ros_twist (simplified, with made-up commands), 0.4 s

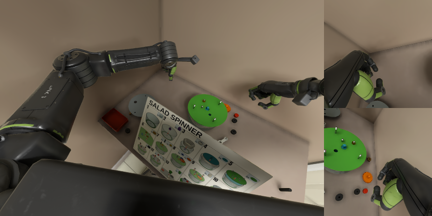R 457 -347 192, 0 0 -100, 82 57 0, 7, tips 18 31 106, 18 63 108, 6 43 74, -10 40 66, -21 39 59. L 593 33 170, 1 1 -100, -100 0 -1, 9, tips 17 -30 106, 18 -65 108, 6 -44 74, -10 -40 66, -22 -39 60. Base. Head 9 56. Camera 94 7 609, 55 9 -83, 15 -99 0

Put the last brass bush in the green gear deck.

right_twist: {linear: {x: 0.000, y: 0.000, z: 0.000}, angular: {x: 0.00, y: 0.00, z: 0.00}}
right_gripper: {position: 0.007}
right_thumb: {thumb_x: 0.000, thumb_y: 0.000, thumb_z: 0.000}
right_index: {index_x: 0.000, index_y: 0.000, index_z: 0.000}
right_middle: {middle_x: 0.000, middle_y: 0.000, middle_z: 0.000}
right_ring: {ring_x: 0.000, ring_y: 0.000, ring_z: 0.000}
right_little: {little_x: 0.000, little_y: 0.000, little_z: 0.000}
left_twist: {linear: {x: 0.000, y: 0.001, z: 0.000}, angular: {x: 0.00, y: 0.00, z: 0.00}}
left_gripper: {position: 0.010}
left_thumb: {thumb_x: 0.000, thumb_y: 0.000, thumb_z: 0.000}
left_index: {index_x: 0.000, index_y: 0.000, index_z: 0.000}
left_middle: {middle_x: 0.000, middle_y: 0.000, middle_z: 0.000}
left_ring: {ring_x: 0.000, ring_y: 0.000, ring_z: 0.000}
left_little: {little_x: 0.000, little_y: 0.000, little_z: 0.000}
cmd_vel: {linear: {x: 0.005, y: 0.046}, angular: {z: -0.376}}
head: {pan: 0.00, tilt: 0.00}
